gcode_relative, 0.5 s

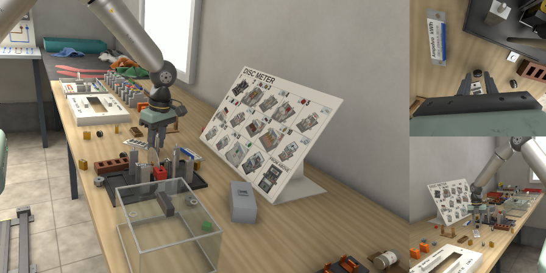R 538 -55 30, -4 6 -100, -90 -43 1, 29. Base. Camera 229 -834 414, 49 79 -38, 87 -49 10

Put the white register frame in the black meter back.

G91 G1 X-19.0 Y44.7 Z28.2 A-1.9 B-1.1 C7.5 S39.3
